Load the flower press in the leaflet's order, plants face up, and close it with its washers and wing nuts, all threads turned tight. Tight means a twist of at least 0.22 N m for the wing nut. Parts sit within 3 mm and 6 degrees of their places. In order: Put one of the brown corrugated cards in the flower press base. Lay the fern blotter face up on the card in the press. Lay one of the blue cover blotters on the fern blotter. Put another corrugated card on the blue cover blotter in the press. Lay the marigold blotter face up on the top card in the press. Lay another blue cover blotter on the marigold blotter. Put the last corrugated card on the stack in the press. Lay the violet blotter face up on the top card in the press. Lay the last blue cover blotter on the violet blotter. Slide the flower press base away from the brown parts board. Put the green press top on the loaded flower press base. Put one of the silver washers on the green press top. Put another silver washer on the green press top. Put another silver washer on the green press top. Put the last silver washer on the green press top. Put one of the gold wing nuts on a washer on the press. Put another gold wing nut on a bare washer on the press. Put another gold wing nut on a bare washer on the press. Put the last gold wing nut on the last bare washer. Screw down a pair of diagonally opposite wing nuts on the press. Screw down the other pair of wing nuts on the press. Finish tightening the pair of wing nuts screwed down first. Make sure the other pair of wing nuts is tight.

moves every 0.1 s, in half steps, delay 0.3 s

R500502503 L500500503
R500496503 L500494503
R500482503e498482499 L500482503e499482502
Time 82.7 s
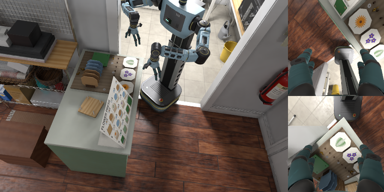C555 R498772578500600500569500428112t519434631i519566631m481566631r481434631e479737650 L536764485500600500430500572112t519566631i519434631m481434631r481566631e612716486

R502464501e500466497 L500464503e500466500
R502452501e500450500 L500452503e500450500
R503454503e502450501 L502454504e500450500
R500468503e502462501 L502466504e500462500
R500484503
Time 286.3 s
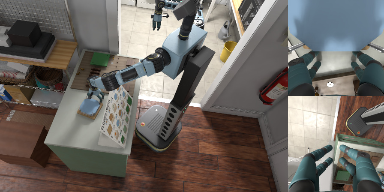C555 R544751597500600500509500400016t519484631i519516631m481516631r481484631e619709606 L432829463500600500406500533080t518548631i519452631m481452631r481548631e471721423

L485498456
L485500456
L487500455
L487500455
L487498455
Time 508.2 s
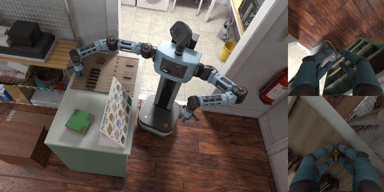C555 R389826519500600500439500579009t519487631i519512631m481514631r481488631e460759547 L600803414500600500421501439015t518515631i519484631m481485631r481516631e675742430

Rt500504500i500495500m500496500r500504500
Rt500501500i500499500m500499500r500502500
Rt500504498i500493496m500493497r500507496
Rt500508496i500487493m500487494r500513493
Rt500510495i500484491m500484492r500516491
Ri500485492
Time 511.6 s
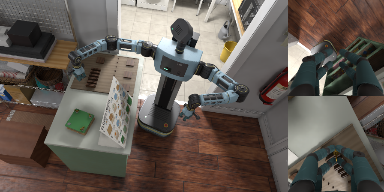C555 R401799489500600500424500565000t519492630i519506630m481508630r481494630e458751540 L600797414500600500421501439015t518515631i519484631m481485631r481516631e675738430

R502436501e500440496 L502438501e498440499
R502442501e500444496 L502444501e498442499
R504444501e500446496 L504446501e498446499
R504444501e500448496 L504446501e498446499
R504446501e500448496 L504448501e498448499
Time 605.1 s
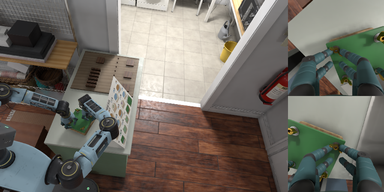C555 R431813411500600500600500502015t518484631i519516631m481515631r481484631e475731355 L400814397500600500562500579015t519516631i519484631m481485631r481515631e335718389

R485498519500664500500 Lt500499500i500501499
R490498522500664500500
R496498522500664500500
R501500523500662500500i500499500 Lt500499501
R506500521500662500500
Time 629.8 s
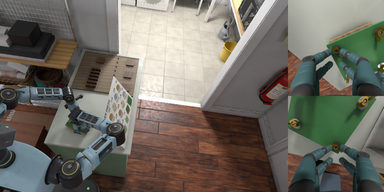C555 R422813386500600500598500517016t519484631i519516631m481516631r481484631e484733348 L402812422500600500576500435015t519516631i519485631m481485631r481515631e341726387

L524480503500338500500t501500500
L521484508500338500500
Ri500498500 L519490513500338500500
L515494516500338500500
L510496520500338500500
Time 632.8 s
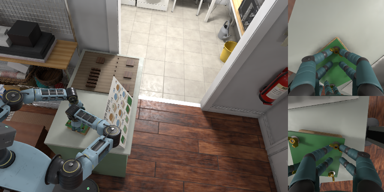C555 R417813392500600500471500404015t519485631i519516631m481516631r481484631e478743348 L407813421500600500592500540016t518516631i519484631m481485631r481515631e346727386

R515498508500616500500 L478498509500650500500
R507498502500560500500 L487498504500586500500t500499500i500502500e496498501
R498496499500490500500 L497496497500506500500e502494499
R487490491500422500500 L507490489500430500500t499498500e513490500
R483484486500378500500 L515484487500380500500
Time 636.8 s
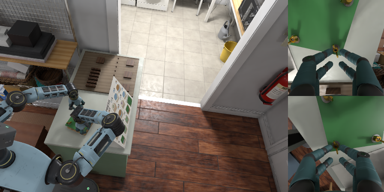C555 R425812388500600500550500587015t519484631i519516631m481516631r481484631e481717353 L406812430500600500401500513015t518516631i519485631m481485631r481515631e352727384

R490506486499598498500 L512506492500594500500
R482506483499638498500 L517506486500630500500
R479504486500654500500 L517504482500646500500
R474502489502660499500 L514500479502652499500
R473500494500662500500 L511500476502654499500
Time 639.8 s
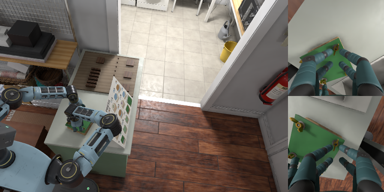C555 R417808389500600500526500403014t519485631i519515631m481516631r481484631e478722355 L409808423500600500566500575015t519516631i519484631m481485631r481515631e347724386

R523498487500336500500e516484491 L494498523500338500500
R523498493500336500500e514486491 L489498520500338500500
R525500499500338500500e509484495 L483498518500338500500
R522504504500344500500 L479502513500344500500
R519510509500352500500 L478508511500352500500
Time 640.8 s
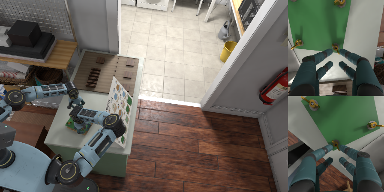C555 R425809387500600500570500572014t519485631i519515631m481516631r481484631e482718352 L406809430500600500402500518015t519516631i519484631m481485631r481515631e351725385

R479504486502648499500e491510505 L519504486500648500500
R476502489502658499500 L517500482502658499500
R473500494500662500500 L514500477502662499500
R473500502500662500500t500500499 L509500474502662499500i500501500
R473500508500664500500 L504500472500664500500
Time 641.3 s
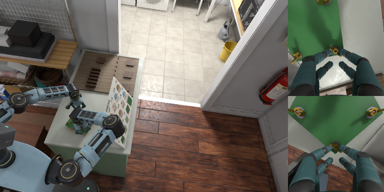C555 R423813386500600500591500542015t519485631i519515631m481516631r481484631e481721353 L408813429500600499414501551015t519516631i519484631m481485631r481515631e354729383

R477500513500664500500 L497498471500664500500
R480500517500664500500e483516507 L492498473500664500500e482488510
R485500519500664500500t500501500 L486498475500664500500i500501500
R490498522500664500500 L483498478500662500500
R497498524500664500500 L478498482500662500500
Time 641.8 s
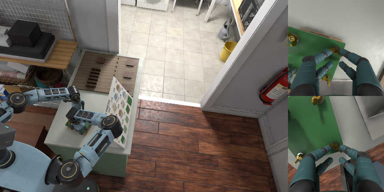C555 R418813387500600500571500430016t519484631i519516631m481516631r481484631e479724354 L410813424500600500518500598016t519516631i519484631m481485631r481515631e352728383

R501500525500664500500 L475498487500662500500
R507500523500662500500i500499500 L472498492499664498500i500501500
R512500519500662500500e499512498 L472498498500664500500
R517500516500664500500 L473498502500664500500t499499501
R518500511500650500500 L476498505500650500500
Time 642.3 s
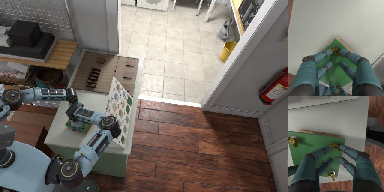C555 R417813392500600500468500405016t518484631i519516631m481516631r481484631e477728355 L406813421499600500596500527016t519516631i519484631m481485631r481515631e347726386

R510498505500586500500i500498500 L486498502500584500500t499498500i500501499
R499496498500506500500 L497496497500506500500
R489490493500430500500 L508492491500430500500t500498499
R483484486500380500500 L516484491500380500500
R481480481500354500500i500499500 L521480494500354500500
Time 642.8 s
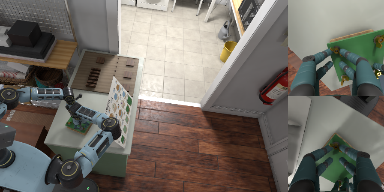C555 R420813395500600500406499466016t518484631i519516631m481516631r481484631e478730353 L403813422500600500581500442016t518516632i519484631m481485631r481515631e342726387

R485478478500342500500i500501500e496474508 L524476497500344500500t501500500i500499501e530488495
R490478476502340499500i500501500 L524478503500340500500t500501500e534490494
R494480473500338500500 L523480507500338500500t500501500e533492492
R500484473500338500500 L521484512500338500500e532498490
R504490474500338500500 L515488516500338500500
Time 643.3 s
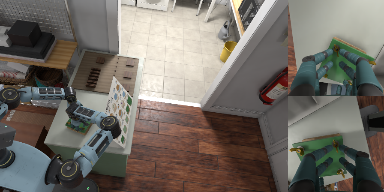C555 R417810392500600499461499408014t519485631i519515631m481516631r481484631e477727354 L406810421500600500598500519014t519514631i519485631m481485631r481515631e344725387

R511494476500338500500 L510492520500338500500
R516496478500338500500 L505496522500336500500
R520498483500336500500 L499498523500336500500
R521498487500336500500e511482495 L494498523500338500500
R523498493500338500500e511480495 L488498521500338500500
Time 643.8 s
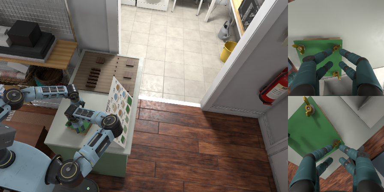C555 R418808388500600500556500417015t519485631i519516631m481516631r481484631e479723354 L410808424500600500538501593015t518515631i519484632m481485631r481515631e350724385

R525500499500338500500 L484500517500338500500
R522504504500344500500 L481504512500344500500
R521508508500352500500 L478508509501352502500
R516518510500370500500 L478518505501370502500
R511526509500390500500 L480526502500390500500
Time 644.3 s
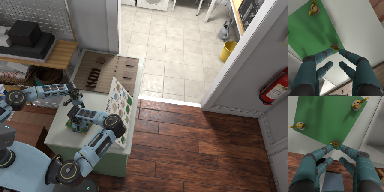C555 R422808386500600500597500524015t519485631i519516631m481516631r481484631e482719352 L408808429500600499426501567015t518515631i519484632m481485631r481515631e352724384

R506524506500426500500 L485522500500426500500
L491514499
hold
R499500498502494499500
hold
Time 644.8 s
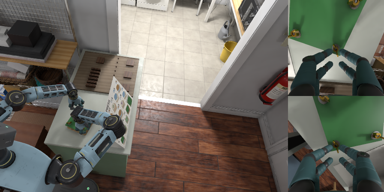C555 R425811388500600500556500583015t519485631i519516631m481516631r481484631e482720352 L405811430500600500400500500015t518515631i519484632m481485631r481515631e351726384

hold
R494504494500550500500 L505502496502548499500
R488508487500600500500e493508504 L513506494502598499500
R483508484500638500500 L518506490500638500500
R478504484500654500500 L521504485500654500500
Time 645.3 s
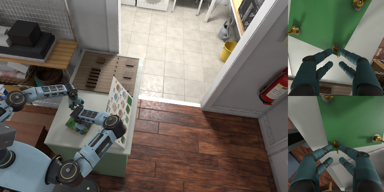C555 R426812388500600500550500586015t519485631i519516631m481516631r481484631e482720352 L405812430500600500400500493015t518515631i519484632m481485631r481515631e351726384

R474500489500660500500 L519500480500660500500
R474498496500662500500 L514498477500662500500
R473500502500664500500 L509500474500664500500i500501499
R475500508500664500500 L504500472499664498500e495492504
R476500511500664500500 L497498471499664498500e483492507
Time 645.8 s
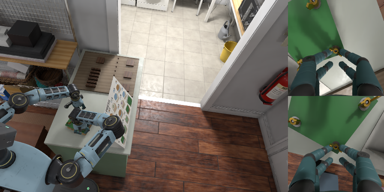C555 R422813386500600500599500511015t518485631i519516631m481516631r481484631e481722353 L409813428500600500435500576016t518516631i519484632m481485631r481515631e354729383

R480500517500664500500 L492498473499664498500e480488508
R486498521500664500500 L486498475502662499500
R491498524500664500500 L483498478502662499500
R497500524500664500500i500499499 L478498482500662500500
R503500522499662498500e490514503 L475498487500664500500
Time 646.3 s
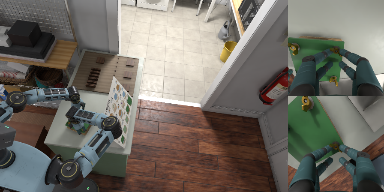C555 R418813388500600499554500416015t518485631i519516631m481516631r481484631e479727354 L410813423500600500540500592016t518516631i519484631m481485631r481515631e352727384

R506500521499662498500e497510499 L474498491500664500500i500501500
R512498519500664500500t501500500e499510498 L472498496500664500500
R517498516500664500500i500498500 L473498502500662500500t500499500
R518498511500650500500 L476498505500650500500
R510498505500584500500 L486498502500584500500t500498499
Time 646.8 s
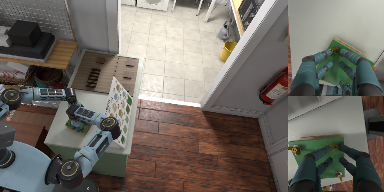C555 R418813393500600499449499414016t518484631i519516631m481516631r481484631e477730354 L405813421500600500600500505016t518516631i519484631m481485631r481515631e345726386

R499496498500506500500 L497496497500506500500
R489490493502430499500i500498499 L508490491500430500500
R483484486502380499500t499500500 L516484491500380500500
R481480481500354500500 L521478494500354500500
R485478478500344500500i500501500 L524476497500344500500
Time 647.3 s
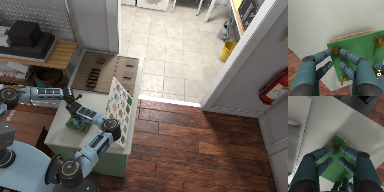C555 R420813395499600499408499461016t519484631i519516631m481516631r481484631e478732353 L403813422500600500584500446015t519516631i519484631m481485631r481515631e342726387

R490478476500340500500e500472506 L524478503500340500500t500501501
R494480473500338500500 L523480507500338500500
R500484473500338500500 L521486512500338500500
R506490473500338500500 L515490516500338500500e534500489
R511494476500338500500 L510494518500338500500e532502490
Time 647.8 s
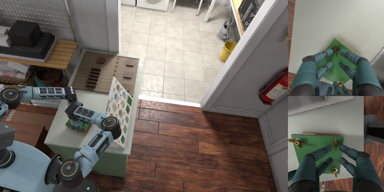C555 R417809391500600500482500402015t518484631i519515631m481516631r481484631e478728354 L407809421500600500592500540014t519515631i519485631m481485631r481515631e345724387

R516498478500338500500 L505496522500336500500e528504489
R520498483500336500500 L499496523500336500500
R521498487500336500500 L494498523500338500500
R523498493500336500500 L488498521500338500500
R525500499500338500500e511482495 L483500518500340500500
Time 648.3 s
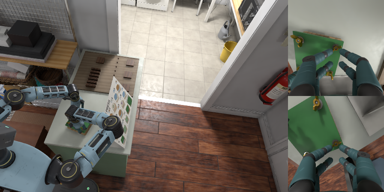C555 R419808387500600500580500440015t518484631i519515631m481516631r481484631e480724353 L410808425500600499505501600015t519516631i519485631m481485631r481515631e351724385

R522504504500344500500e504486499 L479502513500344500500
R519508509500354500500e502492499 L478508511501352502500
R516518510500370500500e500500500 L479518506500370500500
R511528507500398500500e493506504 L484526501500398500500
R502528499500474500500 L495526497500476500500
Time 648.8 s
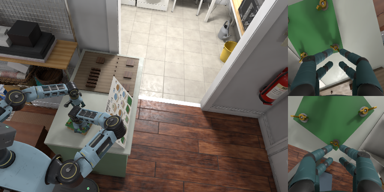C555 R424808387500600500590500543015t518484631i519515631m481516631r481484631e483720352 L408808429500600500414500550015t519516631i519485631m481485631r481515631e352724384

R491522492502556499500 L506522494500556500500
R483512486502618499500 L516512491502618499500
R479504486500648500500 L519506486502648499500
R476502491500658500500 L517500480502658499500
R474500496500662500500 L514500477500662500500
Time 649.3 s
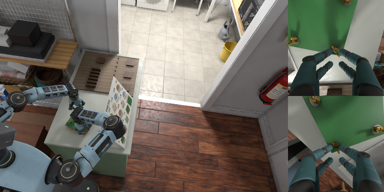C555 R425813387500600500574500567015t518484631i519515631m481516631r481484631e482721352 L406813430500600499403500523015t519516631i519485631m481485631r481515631e353727384

R473500502500664500500 L509498474500662500500
R473500506500664500500t501501500e483518507 L504500472500662500500
R476500511500664500500i500500501 L497498471500662500500t500499499
R480500517499664498500 L492498473500664500500
R486500521499664498500 L486498475499664498500
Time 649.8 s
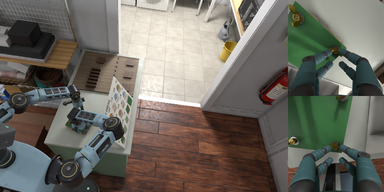C555 R420813386500600500594500467016t518484631i519516631m481516631r481484631e481726352 L410813427500600500474500597016t519516632i519484631m481485631r481515631e354728383

R490500522500664500500i500499500 L483498478499664498500
R497498524500664500500 L478498482499664498500e470488511
R503500522500662500500t500501500 L475498487500662500500
R509500522500662500500e498512499 L472498492500662500500
R512500519500662500500i500498499 L472498496500662500500
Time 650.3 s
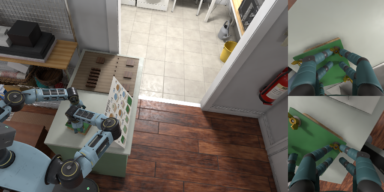C555 R417813390500600499512499401016t519484631i519516632m481516631r481484631e478730353 L408813422500600500575500566015t519516631i519484631m481485631r481515631e349727385

R517500516500664500500 L473498502500664500500t500499500
R518498511500652500500 L476498505500652500500
R510498505500586500500t501501499i500498499 L486498502500586500500
R499496498500506500500 L497496497500506500500
R489490493502428499500 L508490491500428500500
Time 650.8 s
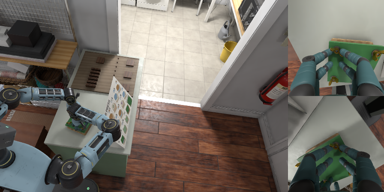C555 R419813394499600500417499445016t518484631i519516631m481516631r481484631e478733353 L403813421500600500593500462016t519516631i519484631m481485631r481515631e343725387

R483484486502380499500 L516484491500380500500
R481478481502354499500 L521478494500354500500
R485478478500344500500t499499500i500501500 L524478497500344500500
R490478476499340498500t499499501e499468509 L524478503500340500500
R494480475499338498500 L523480507500338500500
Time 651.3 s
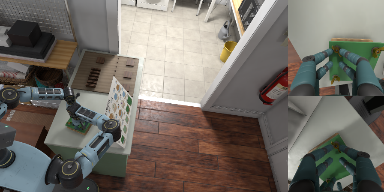C555 R418812394500600500426500433013t519485630i519515631m481516631r481484631e478733352 L404812421500600500597500477014t519515631i519485631m481485631r481515631e343725387

R500484473500338500500 L519484513500338500500
R506490473500338500500 L515490516500336500500e534500489
R511494474500338500500 L510494520500338500500e534502489
R514496479500336500500 L506496521500338500500
R520498483500336500500 L501496523500338500500
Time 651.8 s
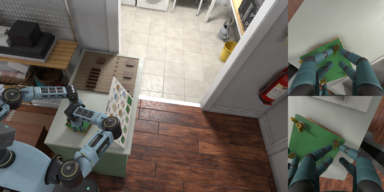C555 R417808389500600500526500403015t518484631i519516631m481516631r481484631e479727353 L409808423500600499565500576014t519515631i519485631m481485631r481515631e347724386

R521500487500336500500 L494498523500338500500
R523500493500338500500 L488498521501336502500
R525500499500340500500e511482495 L483500518501338502500
R522502504500344500500e506482498 L481502512501344502500
R521508508500352500500 L478508509500354500500
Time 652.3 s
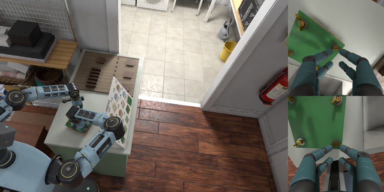C555 R421808386500600500598500480016t518484631i519516631m481516631r481484631e482724352 L410808427500600499462501592014t519515631i519485631m481485631r481515631e352724384

R516518510500370500500 L478518505500370500500
R511526509500390500500 L480526502500390500500
R506522506502426499500 L485522500500426500500
R503514503
L495504497502484499500
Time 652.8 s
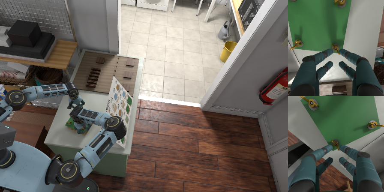C555 R425810387500600500570500572016t518484631i519516631m481516631r481484631e484721351 L406810430500600500401500517014t519515631i519485631m481485631r481515631e352724384

R499502498500494500500
hold
hold
hold
R493502492500550500500 L507504496500548500500
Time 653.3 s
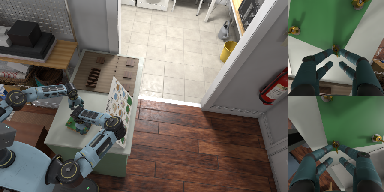C555 R426812388500600500550500587016t518484631i519516631m481516631r481484631e483722351 L405812430500600500400500492014t519515631i519485631m481485631r481515631e351725384

R488506487500600500500 L515506493500598500500
R481506485500638500500 L520506490500638500500
R477504486500654500500 L521502485500654500500
R474502489500660500500e487516506 L517502482500660500500
R473500494500662500500 L514500477500662500500t500501500
R473500502499664498500 L509500474502664499500
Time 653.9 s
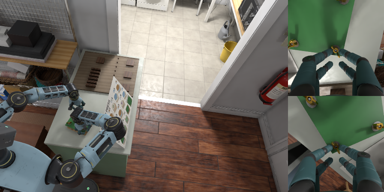C555 R425813387500600500573500568016t518484631i519516631m481516631r481484631e483724351 L406813430500600500402500521014t519515631i519485631m481485631r481515631e353727383

R475500506499664498500 L504498472502664499500
R476500511500664500500 L497498471500664500500i500499500
R480498517500664500500t501501499i500499501 L492498473500664500500
R485500519500664500500 L486498475500664500500t500499500e478488511
R490500522500664500500 L483498478499664498500i500501500
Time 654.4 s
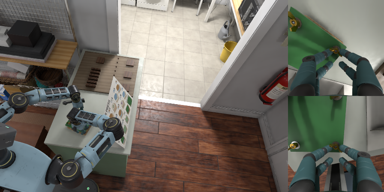C555 R420813386500600500595500467016t518484632i519516631m481516631r481484631e480728352 L410813427500600500474500597015t519516631i519485631m481485631r481515631e354728383

R497500524500664500500 L478498482500662500500
R501500525500664500500e492514500 L475498487500662500500
R509498522500664500500i500499499 L472498492500662500500
R512498519500662500500t500501500 L472500496500664500500
R517500516499662498500 L473500502500664500500i500501500
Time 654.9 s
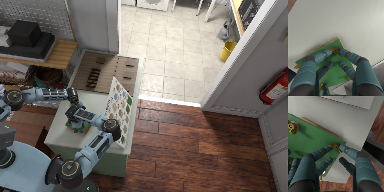C555 R417813390500600499512499401016t519484631i519516632m481516631r481484631e478732353 L408813422500600500575500566016t519516631i519483631m481485631r481515631e348726385

R518498511499650498500t500502500i500498499 L476500505500650500500
R510498505500586500500 L486498502500584500500
R500496500500506500500 L497496497500506500500t499499500i500502499
R489490493502430499500 L508490491500430500500
R483484486502380499500 L516484491500380500500
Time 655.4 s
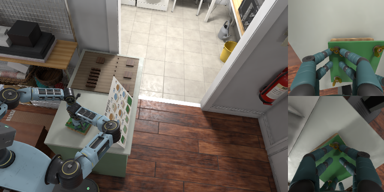C555 R419813395500600499412499453016t519484631i519516631m481516631r481484631e478735352 L403813421500600500588500453016t519516631i519484631m481485631r481515631e343725387

R481478481500354500500t500499500 L521478494500354500500t500499500i500499500
R485476478500342500500i500501500e499470511 L524476497500344500500i500499500e530488495
R490478474500340500500 L524478503500340500500e531488492
R496480472500338500500 L523480507500338500500
R502486472500338500500 L519484513500336500500t500501500
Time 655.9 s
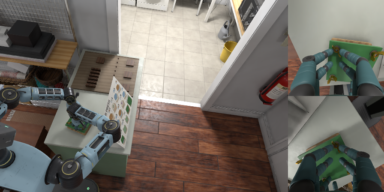C555 R418812394500600500433500425013t519486631i519515631m481516631r481484631e478734352 L405812421500600500599500487014t518515631i519485631m481485631r481515631e343724387

R504490474500338500500 L515488516500336500500
R509494476500338500500 L510494520500338500500
R514496479500338500500 L506496521500338500500
R520498483500338500500 L499498523500338500500
R523500487500336500500 L494498523500338500500
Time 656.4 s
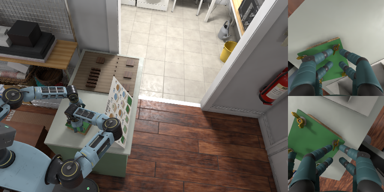C555 R417808389500600500536500407015t519484631i519516631m481516631r481484631e480728353 L409808423500600500556500583015t518516631i519484631m481485631r481515631e349723386

R523498493500336500500e510478497 L488498521500338500500
R525500499500338500500 L483500518500338500500
R522502504500344500500 L479502513500344500500
R519508509500354500500 L478508509500352500500
R516520510500370500500 L478518505500370500500
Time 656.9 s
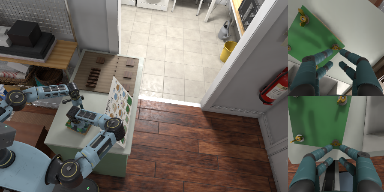C555 R421808386500600500600500491015t519484631i519516631m481516631r481484631e483725351 L409808428500600499451501587015t518516631i519484631m481485631r481515631e353724384

R511528509502398499500 L482526501500398500500
R502528501502474499500 L493526498500476500500
R493520492500556500500 L506522494500556500500
R483512486500618500500e492518502 L516512491502618499500
R477506486500648500500e487516506 L521506485502648499500
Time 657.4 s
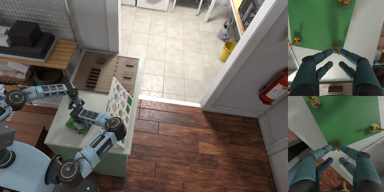C555 R425811388500600500565500576015t519484631i519516631m481516631r481484631e484723351 L406810430500600500401501511015t518516631i519484631m481485631r481515631e352725384

R474502489500658500500 L517500482502658499500
R473500494500662500500 L514500477502662499500
R473500502500662500500 L509500474500662500500t500499500
R475500508499664498500 L504500472500664500500e495492504
R476500511499664498500 L497498471500664500500i500501501
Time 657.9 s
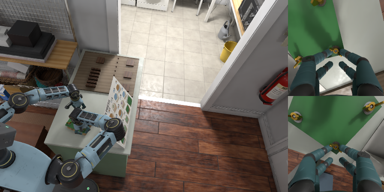C555 R422813386500600500598500522016t519484631i519516631m481516631r481484631e482726351 L409813429500600500427500568016t518516631i519484631m481485631r481515631e354728383

R480498517500664500500t500501500i500499500 L492498473500664500500
R486500521500664500500 L486498475500662500500
R490500522500664500500e488518502 L483498478500662500500t501499499i500501500
R497500524500664500500 L478498482499662498500
R501500523500664500500 L477498486499664498500
